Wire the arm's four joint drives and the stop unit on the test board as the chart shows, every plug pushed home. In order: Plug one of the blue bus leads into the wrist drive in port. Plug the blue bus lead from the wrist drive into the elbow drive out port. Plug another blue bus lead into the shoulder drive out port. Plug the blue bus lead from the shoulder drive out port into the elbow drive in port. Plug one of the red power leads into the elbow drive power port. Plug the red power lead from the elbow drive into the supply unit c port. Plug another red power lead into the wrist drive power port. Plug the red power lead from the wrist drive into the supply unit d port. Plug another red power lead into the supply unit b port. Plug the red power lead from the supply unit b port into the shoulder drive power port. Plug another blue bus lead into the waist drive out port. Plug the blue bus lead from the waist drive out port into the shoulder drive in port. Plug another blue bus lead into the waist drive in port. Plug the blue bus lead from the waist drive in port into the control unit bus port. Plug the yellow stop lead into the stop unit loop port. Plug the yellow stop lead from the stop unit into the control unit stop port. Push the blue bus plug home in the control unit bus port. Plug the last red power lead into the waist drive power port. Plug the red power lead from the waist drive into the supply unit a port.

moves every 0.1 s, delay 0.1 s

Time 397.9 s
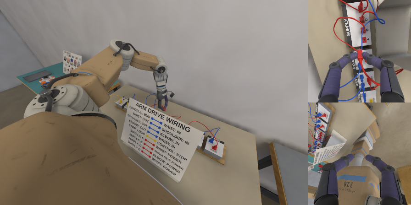C544 R605561219461591514508519402028t500477646i500522646e605498160 L517630370509599486440495420006t500512644i500490644e468535354 E550544

L510525476518500523500e573521466
L507525483512500514500
L504524489507500508500
L501515494
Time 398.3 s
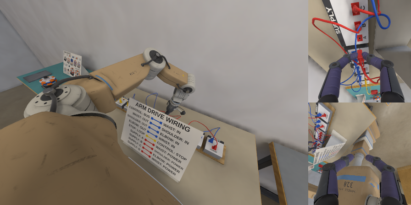C544 R605561219461591514508519402028t500477646i500522646e604498161 L520640362474596513440494420006t500512644i500490644e496541343 E550544

L500506496
Lt500471482i500541469
hold
L499499499
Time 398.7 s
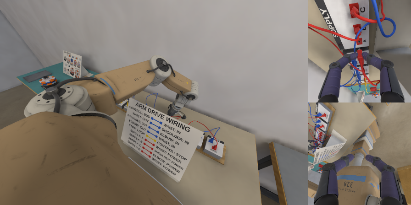C544 R605561219461591514508519402028t500477646i500522646e604498160 L521644361471594515441494420006t500512644i500490644e500545340 E550544

hold
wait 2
L494502495502501500500
L491505491503501500500
L493509493
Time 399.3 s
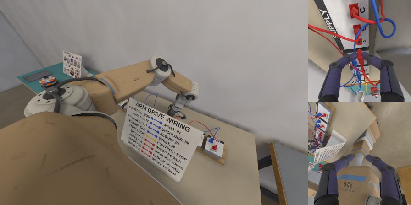C544 R605561219461591514508519402028t500477646i500522646e604498160 L520645360471594516440495420006t500512644i500490644e499545341 E550544

L497512498
L499513499
L499512500
L501507503e503512495
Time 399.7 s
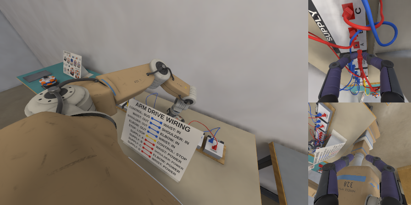C544 R605561219461591514508519402028t500477646i500522646e604498160 L519650358471594518440496420006t500512644i500490644e499549340 E550544

L502501506
L501499505
L499500501
L498501499
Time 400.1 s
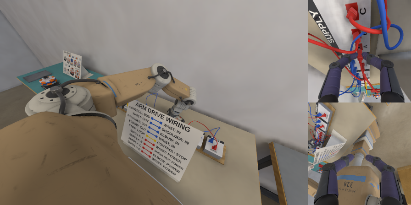C544 R605561219461591514508519402028t500477646i500522646e604498160 L520652360471594518440496420006t500512644i500490644e500552339 E550544

L499501500
L499502500
L498503499
L498504499
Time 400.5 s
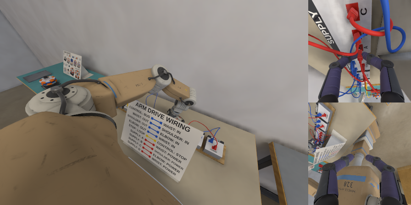C544 R605561219461591514508519402028t500477646i500522646e604498160 L520653360471594518440496420006t500512644i500490644e501553338 E550544

L498504499
L498503499
hold
hold
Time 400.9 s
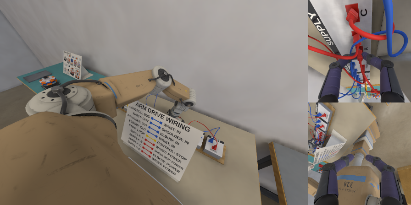C544 R605561219461591515508519402028t500477646i500522646e604498161 L520655361471594518440497420006t500512643i500490644e501554338 E550544

L497507500
L495511501
L495513501
L494514501e500515495
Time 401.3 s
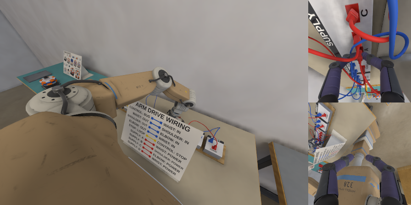C544 R605561219461591515508519402028t500477646i500522646e605498161 L520656361471594518440497420006t500512643i500489644e501555338 E550544

L495510500e499513497
L496510499500500500500
L497510499
L498509498
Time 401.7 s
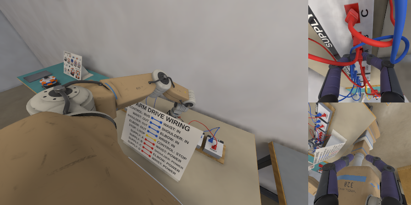C544 R605561220461591515508519402028t500477646i500522646e605498163 L520657362471594518440497420006t500512643i500490643e501557338 E550544

L498505499
L498501499
L497501499
hold
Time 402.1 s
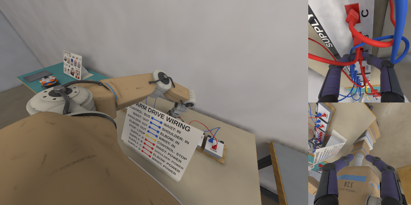C544 R605561220461591514508519402028t500477646i500522646e605498162 L521657361471594518440497420006t500512643i500490643e501557337 E550544

hold
hold
L498499499
L498497499
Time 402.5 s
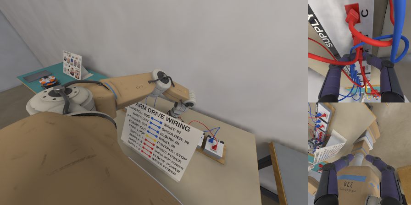C544 R605561219461591515508519402028t500477646i500522646e604498161 L520657361471594518440497420006t500512643i500490643e501557337 E550544

hold
Lt500471483i500540471
L498499499t500479489i500531481
L498500499t500495498i500509496
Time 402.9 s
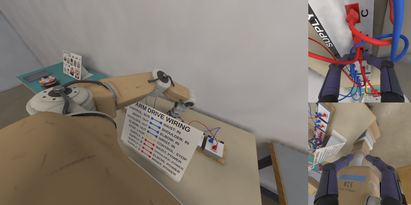C544 R605561219461591514508519402028t500477646i500522646e604498160 L520656360471594518440497420006t500512643i500490644e500556337 E550544

Lt500506502i500492502
Lt500508503i500489503
L499497499t500509503i500489503
L500492498t500505501i500490502
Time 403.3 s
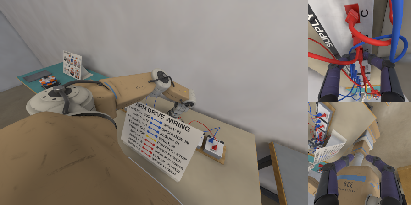C544 R605561219461591515508519402028t500477646i500522646e604498161 L520656360471594518440497420015t500517645i500485645e500557337 E550544

L503482496t500501500
L506474494
L507469494
L507470494t500499500i500500501
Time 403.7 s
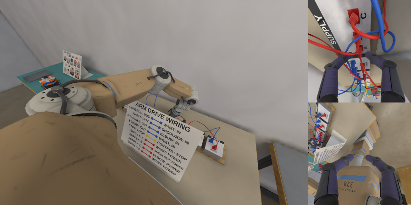C544 R605561219461591514508519402028t500477646i500522646e604498160 L522650359471594518440497420029t500521646i500476647e500552338 E550544

L503481496i500501500
L500493498i500502500
Li500503499
Li500503499
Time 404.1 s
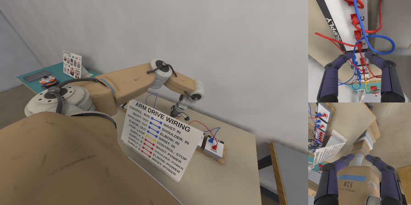C544 R605561219461591514508519402028t500477646i500522646e604498161 L525642358471594518440497420027t500520646i500477647e501547339 E550544

hold
hold
Li500501500
L497499500
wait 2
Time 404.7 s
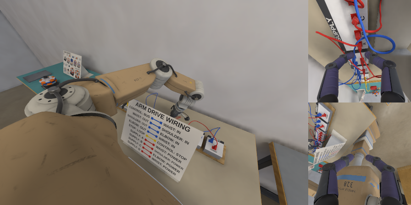C544 R605561219461591514508519402028t500477646i500522646e604498160 L524642358471594518440497420024t500520646i500480647e501547339 E550544

hold
L498487500497500495500t500509500i500491500e490485510
L498474501494500490500e476470520
L497465502492500487500
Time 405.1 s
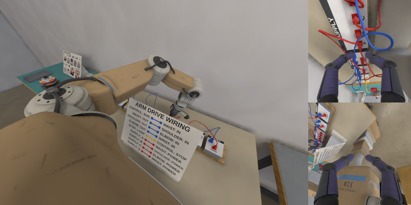C544 R605561219461591514508519402028t500477646i500522646e604498161 L524639358476596516440498420031t500524646i500477647e498545341 E550544

L498460504490500485500
L500457506489500484500
L501459508490500485500
L502463508491500487500
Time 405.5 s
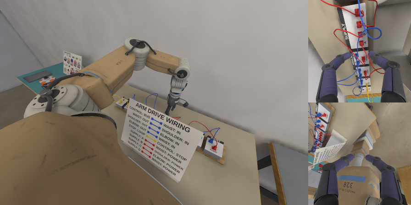C544 R605562219461591514508519402028t500477646i500522646e605499160 L525625359495600504440500420042t500529646i500471647e481533351 E550544

L502470507493500489500
L501483504496500493500
L500494500498500498500
hold
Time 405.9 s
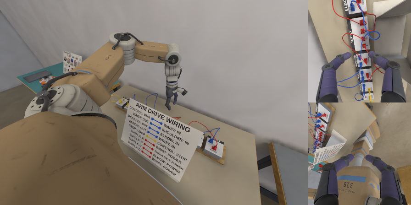C544 R605562219461591514508519402028t500477646i500522646e605499160 L527613362511599494440502420042t500529646i500471647e469529354 E550544

L499499499
hold
hold
hold
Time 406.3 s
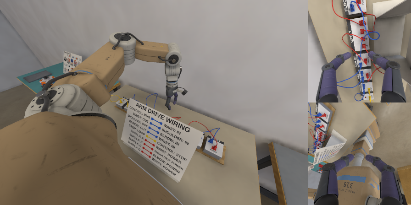C544 R605562219461591514508519402028t500477646i500522646e605499160 L527613362511599493440501420042t500529646i500471647e469529354 E550544

hold
hold
hold
hold
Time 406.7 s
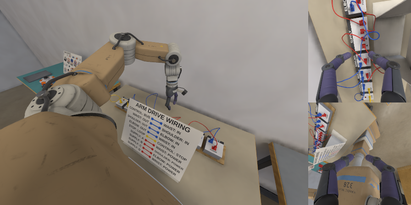C544 R605562219461591514508519402028t500477646i500522646e605499160 L527613362511599493440501420042t500529646i500471647e469529354 E550544

hold
hold
hold
hold
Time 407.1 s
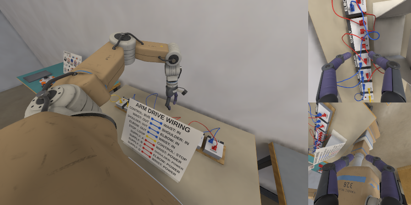C544 R605562219461591514508519402028t500477646i500522646e605499160 L527613362511599493440501420042t500529646i500471647e469529354 E550544

done
